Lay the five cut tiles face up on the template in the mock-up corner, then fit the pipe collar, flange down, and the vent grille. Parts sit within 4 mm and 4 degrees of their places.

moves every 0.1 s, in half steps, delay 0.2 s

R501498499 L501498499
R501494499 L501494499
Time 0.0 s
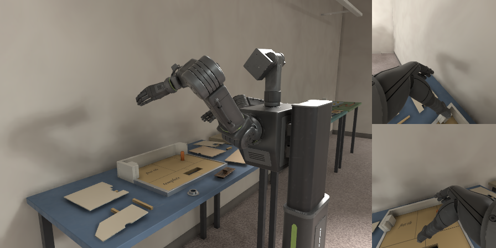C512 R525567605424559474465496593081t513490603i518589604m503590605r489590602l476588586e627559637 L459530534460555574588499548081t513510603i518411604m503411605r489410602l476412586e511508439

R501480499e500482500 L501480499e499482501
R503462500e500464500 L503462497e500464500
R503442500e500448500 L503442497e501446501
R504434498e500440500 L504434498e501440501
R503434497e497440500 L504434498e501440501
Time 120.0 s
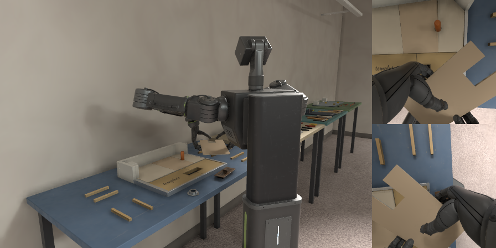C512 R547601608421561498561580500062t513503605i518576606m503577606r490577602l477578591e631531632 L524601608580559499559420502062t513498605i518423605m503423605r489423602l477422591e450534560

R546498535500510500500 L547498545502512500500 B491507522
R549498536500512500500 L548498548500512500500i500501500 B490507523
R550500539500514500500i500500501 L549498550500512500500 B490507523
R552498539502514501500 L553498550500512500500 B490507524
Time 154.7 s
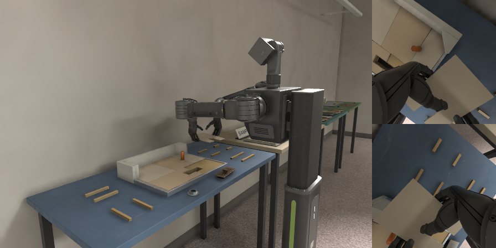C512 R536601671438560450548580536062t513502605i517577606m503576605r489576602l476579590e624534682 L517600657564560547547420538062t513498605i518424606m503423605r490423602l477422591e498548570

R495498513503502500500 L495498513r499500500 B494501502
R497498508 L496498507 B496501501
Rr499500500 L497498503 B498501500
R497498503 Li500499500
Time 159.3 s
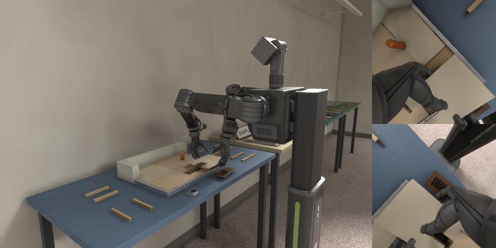C512 R539620600439562549544579457062t513502605i518576605m503576605r490577602l476579590e571538647 L522620615557562446549421462062t513498605i517423605m503423605r489424602l477422591e499537564

R503498500 L504498502r501500500
R504498502 L506498503
hold
hold
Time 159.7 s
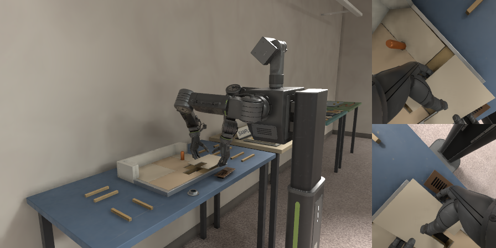C512 R539620601439562549544579457062t513502605i517576605m503576605r489577602l476579590e571538648 L522620615557562446549421462062t513498605i518424605m503423605r490423602l477422591e499537564

hold
Ri500500499 Li499500500
Ri500500499 Lr499500501
R501506499i500501500 L501504499
R499518501499498499500i500500501 L497518500501498501500
R500526500496496496500 L494528503504498504500
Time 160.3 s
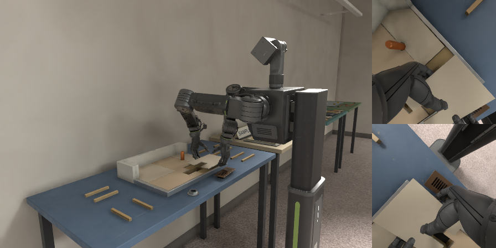C512 R539620601439562549544579457062t513502605i517576604m503576605r489577602l476579590e571537648 L523620616557562446549421462062t513498605i517424605m503423605r490423602l477422591e499537564

R503524497491496487500 L491528505511500512500
R510518493485496481500 L491520508516502518500r500500499
R515510489482496475500 L490512510521502522500
R513504488484496480500 L490504507521502519500i501501500
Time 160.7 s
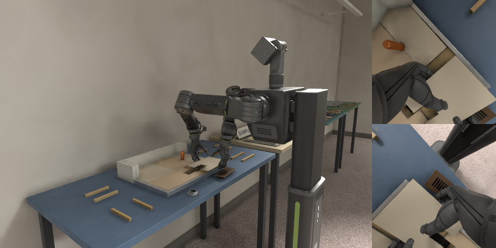C512 R539624601440565547548576456062t513502605i517577605m503576605r489577602l476579590e571540648 L521625616556565448551424460062t513498605i517423605m503423605r489423603l477422591e499539565

R510500490489498485500 L494502505
hold
L500500500503500503500i500499500
hold
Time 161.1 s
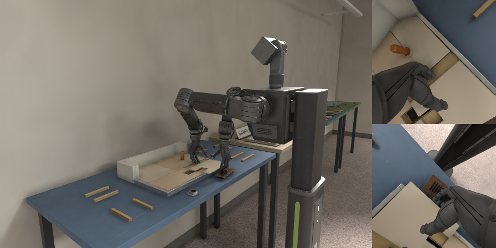C512 R541625599447575540557566451062t513502605i517576605m503576605r489577602l476579590e573542650 L520626618549575455557433452062t513498605i518424605m503423605r489423602l477422591e499537563

L501498499
L501496499
L501474499
L501448499
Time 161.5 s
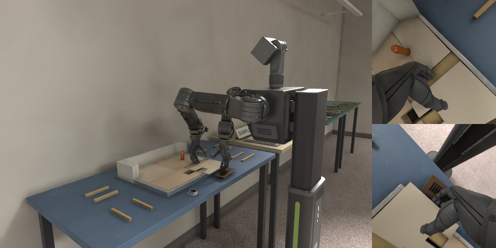C512 R541625599448576540557565450062t513502605i517576605m503576605r489577602l476579590e573542650 L519626618548575455558434452062t513498605i518424605m503423605r489423602l477422591e499536563

R504498496510506505500 L501420499e500450486
R507496493521510508500e480504472 L500402497
R509494492529516511500e474516464 L492398488
R507494490532518514500r500501500e474532461 L477406478
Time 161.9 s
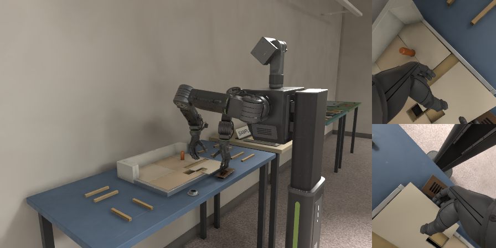C512 R541625599448574542556567451062t513502605i517576605m503576605r489576602l476579590e573542650 L519618618548575455558434452062t513498605i518423605m503423605r489423602l477422591e498532562

R502494496527514511500r500502500e482532473 L456430459
R494496503r500503500e493530487 L438456446
R488498508508504503500r500503500e503524503 L437476444
R484500515504502502500e509522513 L446486452
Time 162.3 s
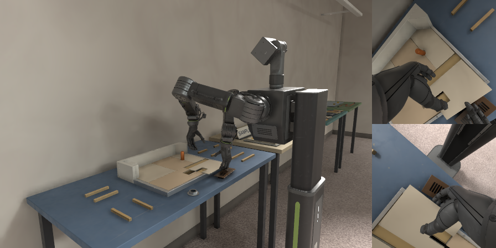C512 R542624598448563557548577458062t513502605i517576606m504576605r489575602l476579590e569545645 L515604614548576455558435452062t513498605i518423605m503423605r489423602l477422591e497523555

R482500516e511522515 L467492468
R482498519r500499500e512520516 L484496482
R482498519e508506512
R482498519e505494509
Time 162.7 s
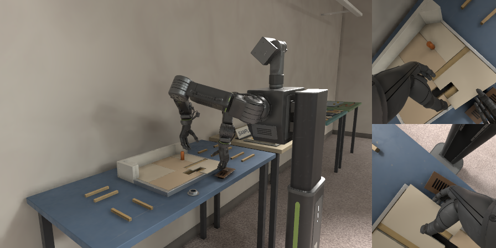C512 R539624601448561559547579459062t513502605i517576606m504577605r489578602l476579590e570549645 L506602607548575455558434452062t513498605i518423605m503423605r489423602l477422591e494521546

R482498516e503488506
R484500515e503488506
R488500511e501498501
Rm500499501e500496500
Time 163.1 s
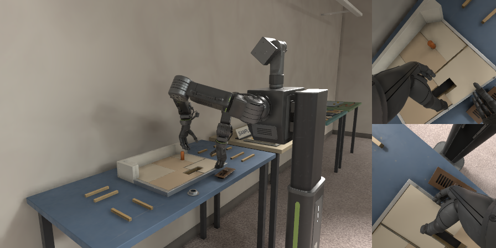C512 R536624603448561559547579460062t513502605i517576606m503577605r489577602l476579590e571549647 L506602606548575455558434452062t513498605i518423605m503423605r489423602l477422591e494521545

R506496497
R516492488
R525478482503500503500m500500499
R525462480505500506500
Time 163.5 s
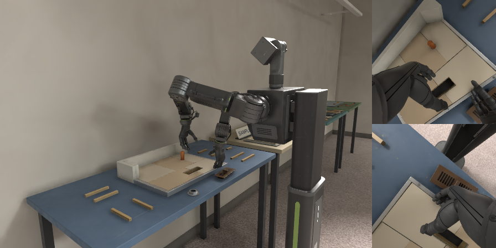C512 R535624604448561560547579460062t513502605i517576606m503576606r489577602l476579590e571548647 L506602606548575455558434452062t513498605i518423605m503423605r489423602l477422591e494521545

R523452481508500509500e490464490
R519454485508500509500e489456483
R513466491e491458484
R509482495e496478493
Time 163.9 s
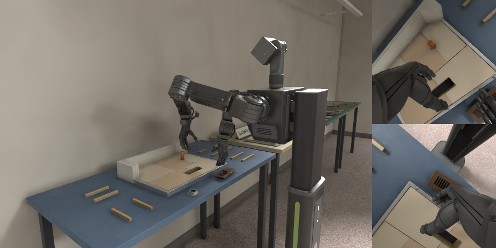C512 R538618601446558561544581462062t513502605i517576606m503576605r489577602l476579590e570545646 L506602606548575455558434452062t513498605i518423605m503423605r489423602l477422591e494521545

Re499488499
hold
hold
hold
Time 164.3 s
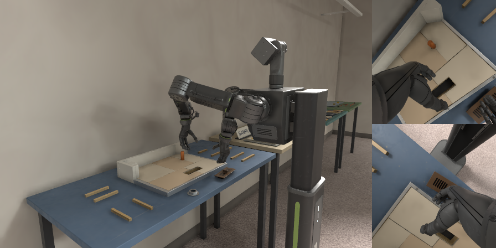C512 R539615600445556562543583463062t513502605i517576606m503576605r489577602l476579590e568540644 L506602606548575455558434452062t513498605i518423605m503423605r489423602l477422591e494522545

Lm500501500
Lt500502500i499497500m500509499r500505500l500501500
Lt500507500i497492500m500527487r501522494l502514503
Lt500511499i496490499m501537468r502540475l505536494
Lt500510498i496491498m502529462r502536460l506545474
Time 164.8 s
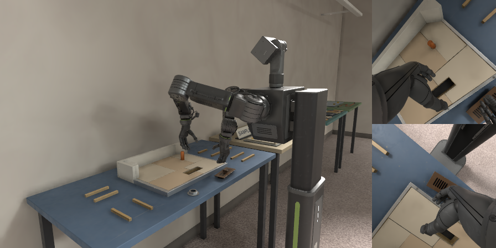C512 R539615600445556562543583463062t513502605i517576606m503576605r489577602l476579590e568540644 L506602606548575455558434452061t513499605i517422605m503429605r489426602l477423591e494521545

L503498500m501514473r502520462l503530459
Ll501510466
Lm500501495
Lr500501497l500500497
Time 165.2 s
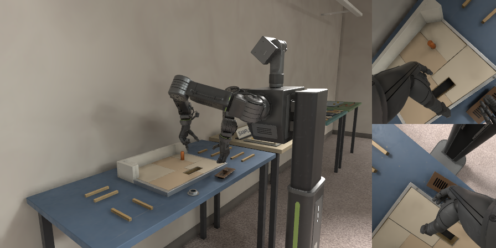C512 R539615600445556562543583463062t513502605i517576606m503576605r489577602l476579590e568540644 L506602606548575455558434452060t513510603i513411604m505463567r491466561l482469560e494521545

Lr500500498l501500498
R503496500 L503498500501500501500t500493502i500507502r500500499
R496474504499498501500 L500498503513498502500t500492502i500508502m500500499l500499498
R487450512499494501500e514460515 L496500507525494504500t500483503i500517503m500500498r500500499
R491438546499474499500e540424542 L493500512542490504500t500495500i500505500m500500499r500500499
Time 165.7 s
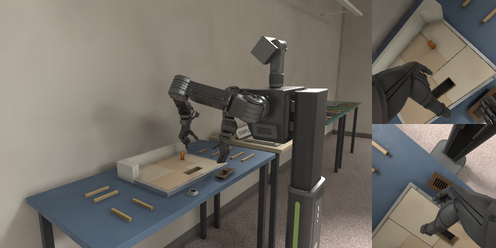C512 R539615600445556562543583463062t513502605i517576606m503576605r489577602l476579590e568540644 L506602606548575455558434452059t513509603i513412604m505464563r492466556l482468551e494521545

R506442585499452496500e578422583 L491500517556486505500t500498500i500503500r500500499e480524423
R523452621497432494500e622432619 L490500518565484505500t500488500i500512500m500500499r500500499l501500499e476538407
R535464643496422496500e658446631 L489500521571484505500t500502500i500499500m500500501r500500501l501500500
R549470652496416496500 L488502522573482505500t500492500i500508500m500500499r500500499l500500499
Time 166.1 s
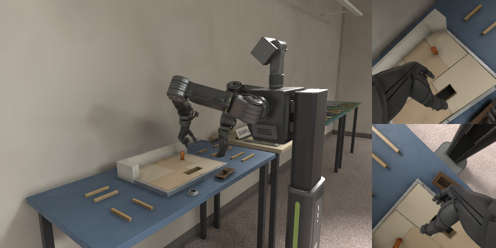C512 R538607606439557555547582468062t513502605i517576606m503576605r489577602l476579590e573531649 L504603608548583472562446443043t513499605i513423606m505464562r492466555l482467550e492522538

R556472653496416496500 L488502522573482505500t500507499i500491499m500500501r500500501l500500501
R569472652497414494500 L491504520572484504500
R577474652497414494500e738518564 L494504517566486504500
R587474654497414494500e742542539 L495504513555488503500
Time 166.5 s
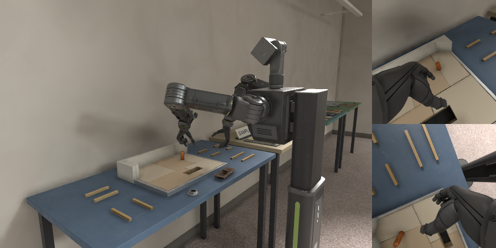C512 R543602628423560522559580490062t513502605i517576606m503576605r489577602l476579590e601523670 L501603613546588511569473433035t513494605i513429606m505464561r492466554l482467549e489529523

R597476656497416494500e722558511 L494504508541490503500
R603478650496420496500e694570491 L496502504527494502500
R604478638496424496500
R595484613496438496500
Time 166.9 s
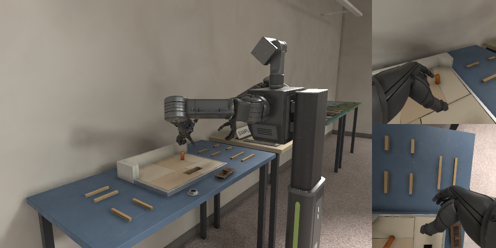C512 R556598652424563484560578517062t513502605i517576606m503576605r489577602l476579590e640527678 L500604617542581541574496433045t513500605i513421605m505464562r492466555l482467550e488541513

R581486586499452496500
R555492553500470497500
R530496526500484497500
hold
